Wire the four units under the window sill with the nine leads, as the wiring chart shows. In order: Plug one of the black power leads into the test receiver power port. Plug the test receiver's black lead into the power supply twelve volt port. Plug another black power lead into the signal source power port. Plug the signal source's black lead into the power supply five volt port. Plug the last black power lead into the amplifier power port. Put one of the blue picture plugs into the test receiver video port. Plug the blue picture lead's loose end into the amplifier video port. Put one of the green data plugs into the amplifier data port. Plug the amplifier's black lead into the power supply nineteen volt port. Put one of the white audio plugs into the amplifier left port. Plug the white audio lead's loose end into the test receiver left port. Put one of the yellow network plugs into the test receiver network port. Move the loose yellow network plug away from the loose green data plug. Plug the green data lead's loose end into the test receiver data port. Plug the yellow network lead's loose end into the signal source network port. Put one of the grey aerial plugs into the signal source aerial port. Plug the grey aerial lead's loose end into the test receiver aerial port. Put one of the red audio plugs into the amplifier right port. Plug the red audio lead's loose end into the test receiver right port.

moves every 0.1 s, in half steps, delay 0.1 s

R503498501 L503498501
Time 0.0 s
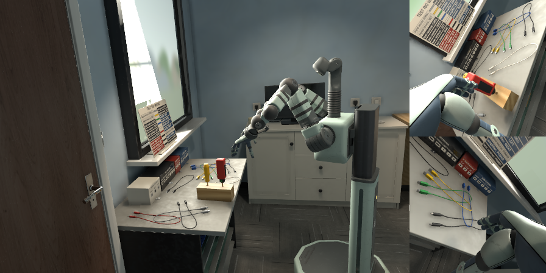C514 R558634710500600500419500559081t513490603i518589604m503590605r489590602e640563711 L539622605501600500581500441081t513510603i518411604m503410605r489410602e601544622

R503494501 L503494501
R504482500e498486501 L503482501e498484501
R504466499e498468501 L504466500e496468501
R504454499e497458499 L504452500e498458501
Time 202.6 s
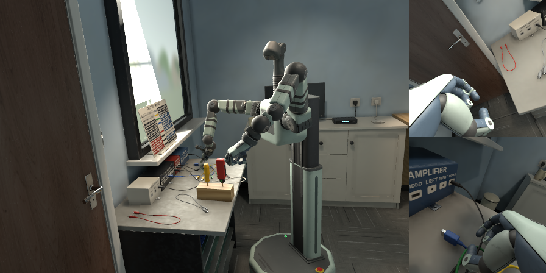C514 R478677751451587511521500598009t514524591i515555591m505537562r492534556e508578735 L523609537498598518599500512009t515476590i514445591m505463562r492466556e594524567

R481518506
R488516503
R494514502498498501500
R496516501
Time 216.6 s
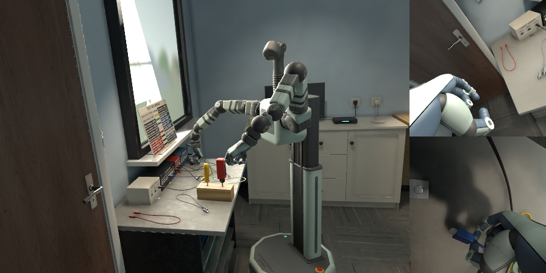C514 R464680748451564441574567512000t514530591i518544592m506538553r492536547e521584756 L523609537498598518599500512009t515476590i514445591m505463562r492466556e594523567

Rt501493500i499512500m500499508r500500506
Rt500492500i498512500r500500506
Rt500495500m499500504r500499504
Rt500498500i499503500m500500502
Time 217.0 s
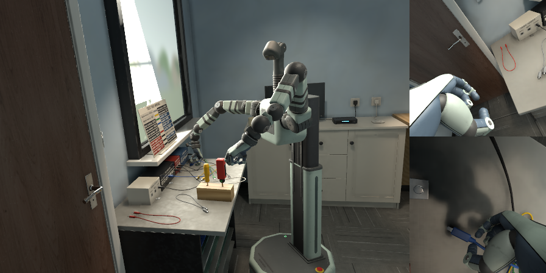C514 R464680748451564441574567512008t514524591i515554591m506537560r492535553e521584756 L523609537498598518599500512009t515476590i514445591m505463562r492466556e594523567

Rr500499501
Ri500499500m500500501
R502492499
R502488499
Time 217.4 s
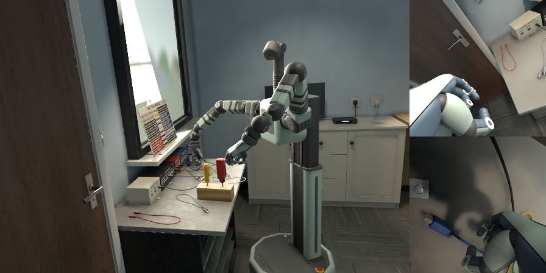C514 R464680748451564441574567512012t514523591i514557591m506537562r492534555e521584756 L523609537498598518599500512009t515476590i514445591m505463562r492466556e594523567

hold
R502494499504498499500
R502488499521496498500
R500480496536494498500
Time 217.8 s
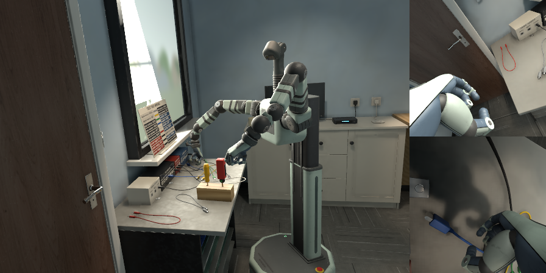C514 R464679748452565441574566513012t514522591i514556591m505537562r492534555e521583756 L523609537498598518599500512009t515476590i514445591m505463562r492466556e594523567

R502474495542492498500
R504478494546490497500
R505486496552490496500
R507494495559488496500t500501500
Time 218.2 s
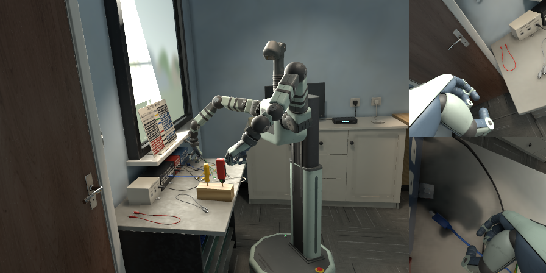C514 R464675748456581461573557536012t514522591i514556591m505537562r492534555e516573749 L523609537498598518599500512009t515476590i514445591m505463562r492466556e594523567

R510502494561488497500t500503499i500498499m500500499
R512508493566486497500t500502500i500498500m500499500
R512508493567486495500t500502499m500500499
R512508493561488497500t500504499i500496499m500500498r500500498
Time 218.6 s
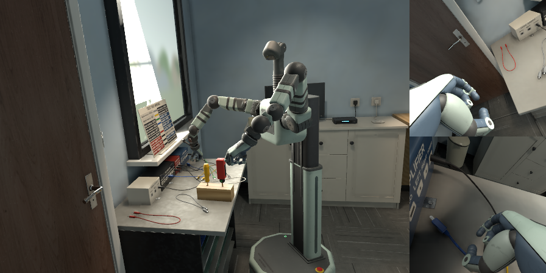C514 R466676748461592504569526568009t514524590i515555591m505536562r492534555e506574724 L523609537498598518599500512009t515476590i514445591m505463562r492466556e594523567

R510508494549490500500t500499500i500501500m500500501r499500500
R509506496536492498500t500499501i500501501m500500501
R504502500519498499500t500498501r500500501
R503500501506500500500
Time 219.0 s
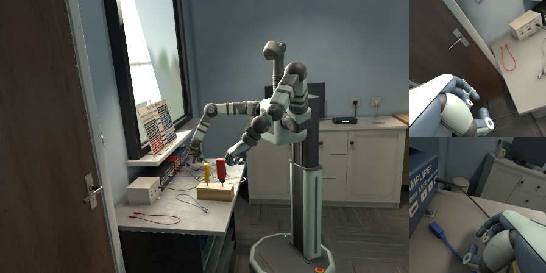C514 R468677747462587532564501577008t514525590i515555592m505536562r491534555e504582709 L523609537498598518599500512009t515476590i514445591m505463562r492466556e594523567

hold
hold
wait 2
R501500502
R501500504
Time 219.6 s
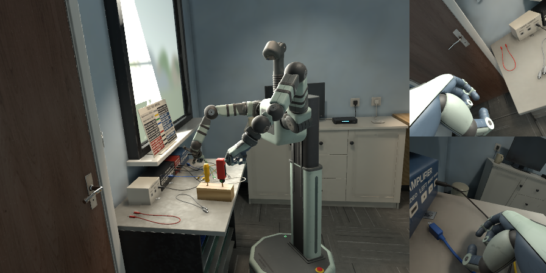C514 R468677747462586533564500577009t514524591i515555592m505536562r492534555e504583709 L523609537498598518599500512009t515476590i514445591m505463562r492466556e594523567

hold
hold
R488478496499484498500
R472454490497466497500
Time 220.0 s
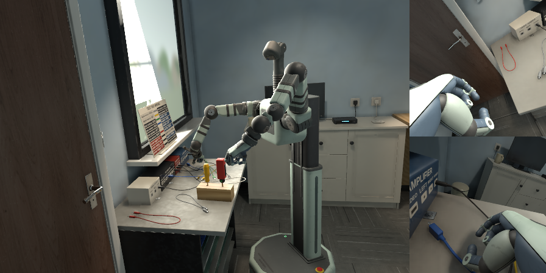C514 R468677748462586533564500577009t514524591i515555592m505536562r492534555e504583709 L523609537498598518599500512009t515476590i514445591m505463562r492466556e594523567

R469438482496450495500
R470426480497438493500
R477424479496432491500e524404512
R486428480498430490500e533406519
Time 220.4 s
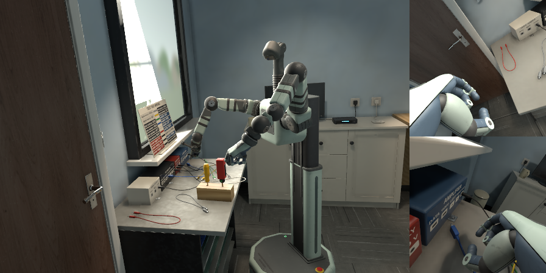C514 R460663743456589512526500596009t514524591i515555592m505536562r492534555e507561712 L523609537498598518599500512009t515476590i514445591m505463562r492466556e594523567

R494430479499430492500
R496432480499430492500
R498434479501428493500
R502438478503428492500
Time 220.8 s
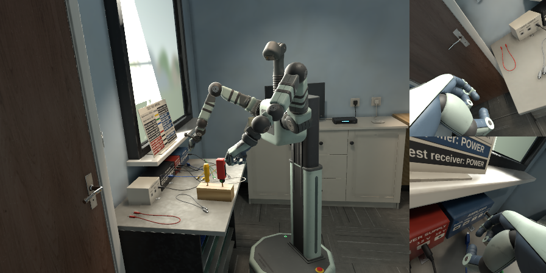C514 R458649738461592492479500598009t514524591i515555592m505536562r492534555e514547717 L523609537498598518599500512009t515476590i514445591m505463562r492466556e594524567

R504440479505430491500
R506440478505430491500
R508442477506428493500
R509444479507430495500
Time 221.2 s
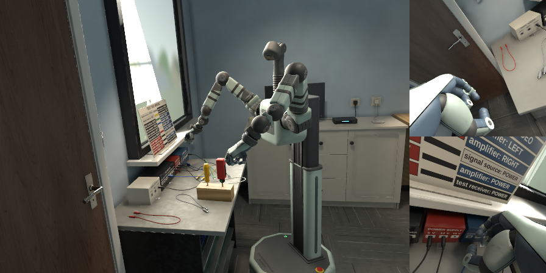C514 R459636732476594477431500573009t514524591i515555592m505536562r492534555e528533729 L523609537498598518599500512009t515476590i514445591m505463562r492466556e594524567

R511444478509430494500
R512444476509428496500
R514448475508428499500
R514450477508428499500
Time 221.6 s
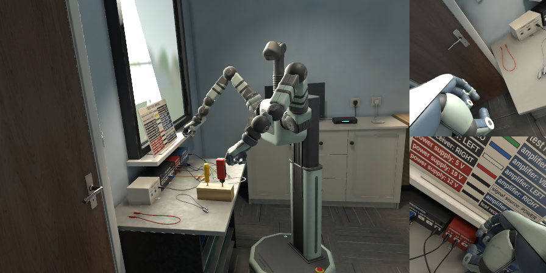C514 R462624727492596474404500527009t514524591i515555592m505536562r492534555e539528737 L523609537498598518599500512009t515476590i514445591m505463562r492466556e594524567

R515452479510428498500
R517456478509432501500
R517466478507442501500
R516476481505456502500
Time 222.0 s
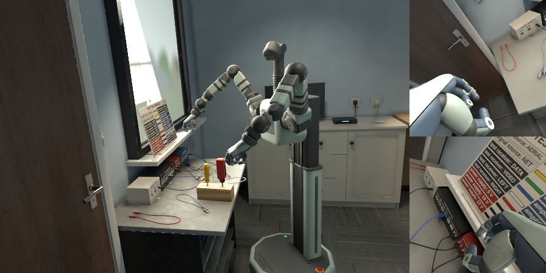C514 R466614722505598481404500474009t514524591i515555592m505536562r492534555e544526740 L523609537498598518599500512009t515476590i514445591m505463562r492466556e594524567

R511488489503478501500
R504496499500494500500
hold
R503500501
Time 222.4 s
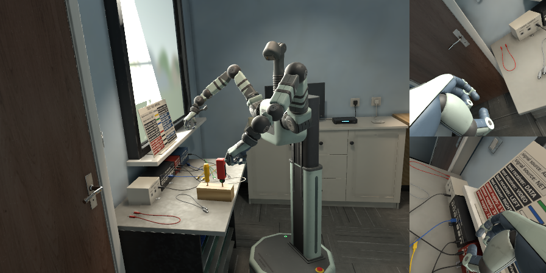C514 R468610719508598485411500454009t514524591i515555592m505536562r492534555e545526740 L523609537498598518599500512009t515476590i514445591m505463562r492466556e594524567

B500499499
B498494491
B494486477
B490476461
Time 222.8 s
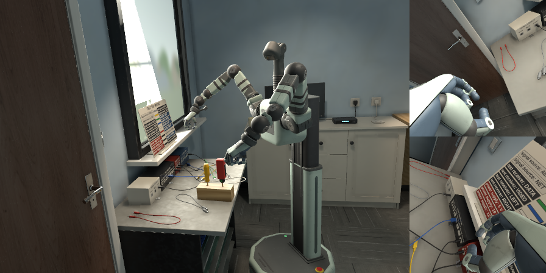C514 R468610721508598485410500456009t514524591i515555592m505536562r492534555e546526742 L522610538498598518599500511009t515476590i514445591m505463562r492466556e593524568

B487467448
B485461438
B483459434
B483459434
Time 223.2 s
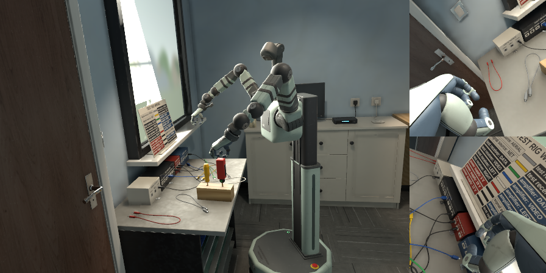C514 R483611763505598483404500472009t514524591i515555592m505536562r492534555e566526773 L503609574501598518600500494009t515476590i514445591m505463562r492466556e577524593

B484462439
B486467447
B490474459
B494485475
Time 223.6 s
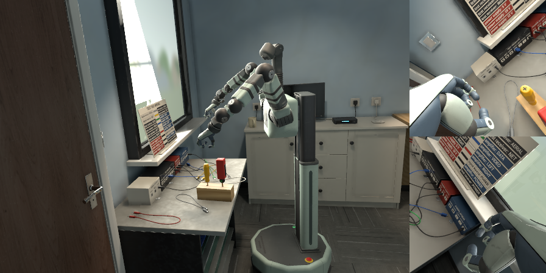C514 R505611802502598482401500490009t514524591i515555592m505536562r492534555e586526794 L492609611504598517597500476009t515476590i514445591m505463562r492466556e568524615

B498493488
B500493489
B501484476
B501472460
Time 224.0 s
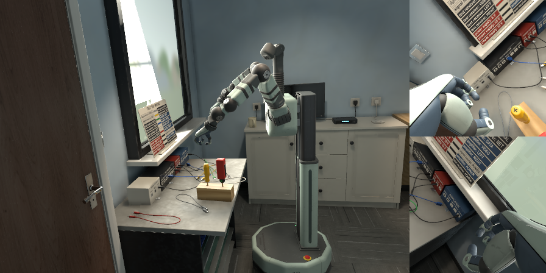C514 R510610809501598483400500494009t514524591i515555592m505536562r492534555e590526798 L489610619505598517596500472009t515476590i514445591m505463562r492466556e566524619

B501463447
B500456437
B500454434
B500455434
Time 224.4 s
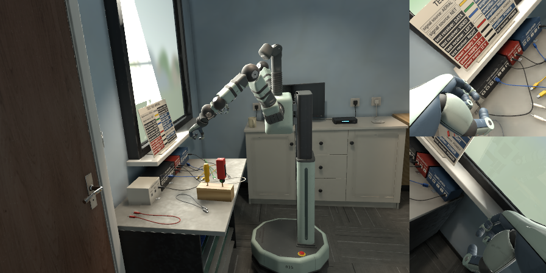C514 R534611846498598482401500512009t514524591i515555592m505536562r492534555e614526822 L479609663508598515589500455009t515476590i514445591m505463562r492466556e554524652

B500459440
B500466450
B500475463
B500486479
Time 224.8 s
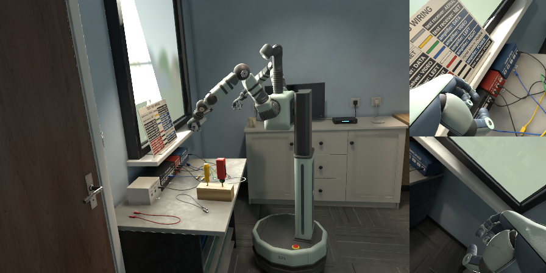C514 R560611872495598483404500527009t514524591i515555592m505536562r492534555e631526834 L477609700510598514581500442009t515476590i514445591m505463562r492466556e549524674

hold
hold
hold
hold
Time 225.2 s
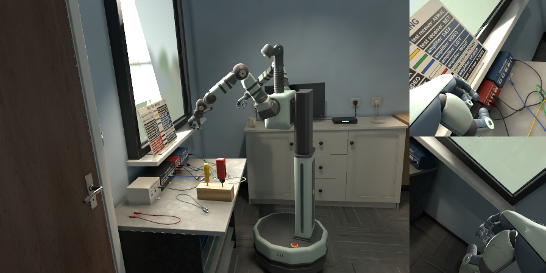C514 R567610877495598483405500531009t514524591i515555592m505536562r492534555e636526837 L477609709511598514579500439009t515476590i514445591m505463562r492466556e548524679

hold
hold
hold
hold
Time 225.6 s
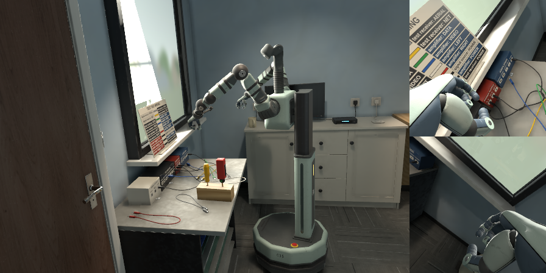C514 R567611877495598483405500531009t514524591i515555592m505536562r492534555e636526837 L477609709511598514579500439009t515476590i514445591m505463562r492466556e549524680

hold
L499506507506480498500
L497514519509460494500
L496532532513446495500
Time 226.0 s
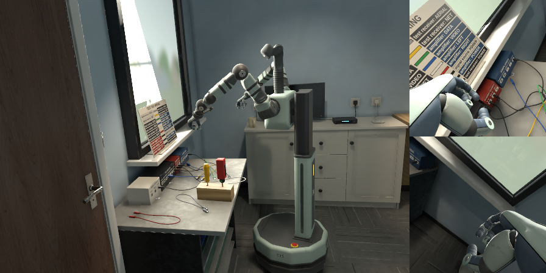C514 R566610877495598483405500531009t514524591i515555592m505536562r492534555e636526837 L477610709511598516583500444009t515476590i514445591m505463562r492466556e549524680

L492552544516436496500
L487570553518434497500
L486580555516436498500
L486584557515438500500
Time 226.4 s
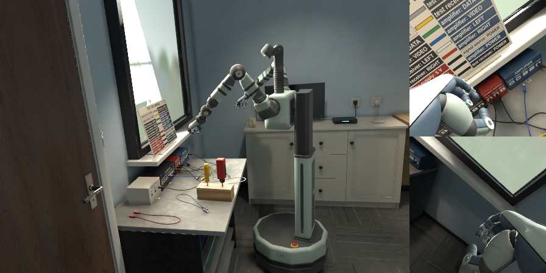C514 R567611877495598483405500531009t514524591i515555592m505536562r492534555e636526837 L474621719504595531599500486009t515476590i514445591m505463562r492466556e544525688

L486586557516442502500
L486586557515446505500
L486586555513450506500
L483590554511454506500
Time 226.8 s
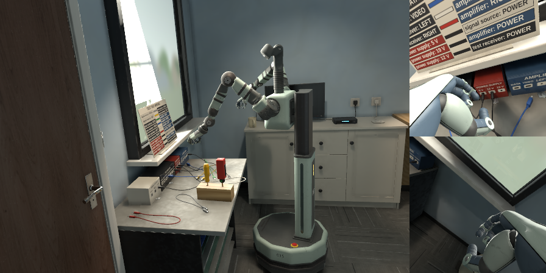C514 R566611877495598483405500531009t514524591i515555592m505536562r492534555e636526837 L470640732488591540595499531009t515476590i514445591m505463562r492466556e532536707

L482592552509460507500
L483590548509470505500
L481586540506478504500
L481576529503488503500
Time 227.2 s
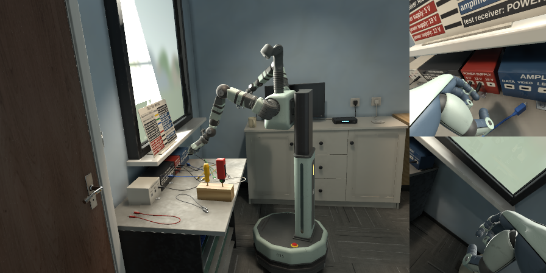C514 R566611877495598483405500531009t514524591i515555592m505536562r492534555e636526837 L466661744473587540582500557009t515476590i514445591m505463562r492466556e524556725

L483566522
L484552513
L488540509
L494522502
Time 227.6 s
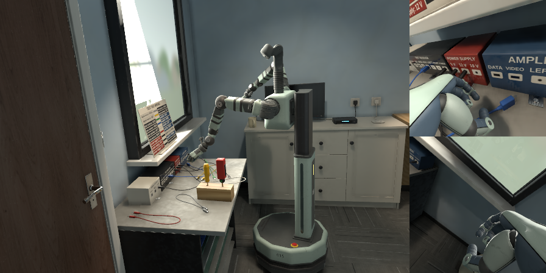C514 R566611877495598483405500531009t514524591i515555592m505536562r492534555e636526837 L462676750470587540579500561009t515476590i514445591m505463562r492466556e522573731

hold
hold
hold
hold
hold
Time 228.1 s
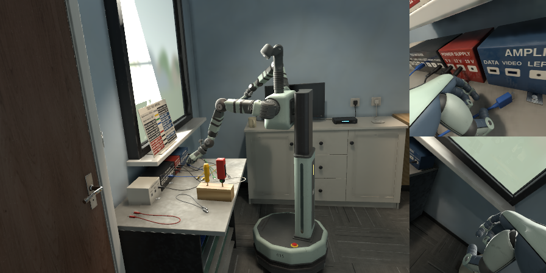C514 R567611877495598483405500531009t514524591i515555592m505536562r492534555e636526837 L461679751469587540579500561009t515476590i514445591m505463562r492466556e522576732

L498498494
hold
L499500496
hold
hold
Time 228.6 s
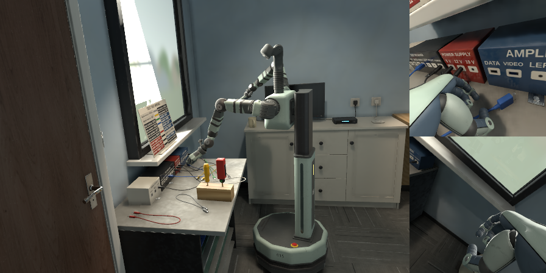C514 R566611877495598483405500531009t514524591i515555592m505536562r492534555e636526837 L460679750469587540579500561009t515476590i514445591m505463562r492466556e522577731

L496506510
L489514522
L491518521
L494518511
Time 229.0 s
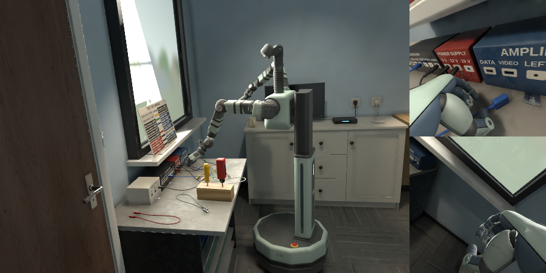C514 R567611877495598483405500531009t514524591i515555592m505536562r492534555e636526837 L459681753470587540579500561009t515476590i514445591m505463562r492466556e522579732

L496518506
L499518503500502500500
L500512500
hold
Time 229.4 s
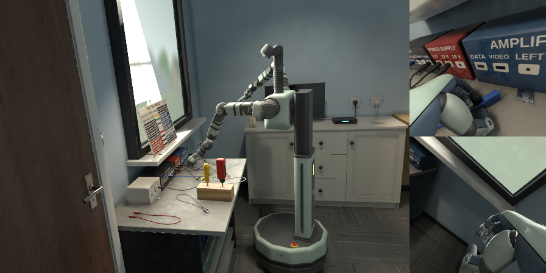C514 R566611877495598483405500531009t514524591i515555592m505536562r492534555e636526837 L458685755470587540579500561009t515476590i514445591m505463562r492466556e522585734

hold
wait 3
L499500498
hold
L501502497
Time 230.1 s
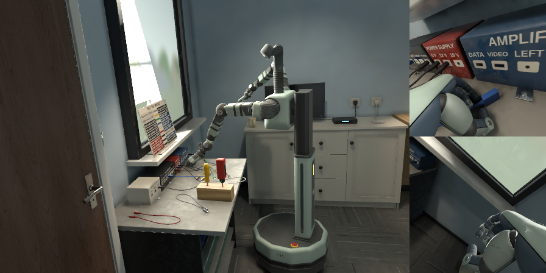C514 R566611877495598483405500531009t514524591i515555592m505536562r492534555e636526837 L458686755470587540579500561009t515476590i514445591m505463562r492466556e522585734

hold
hold
hold
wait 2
L502496499
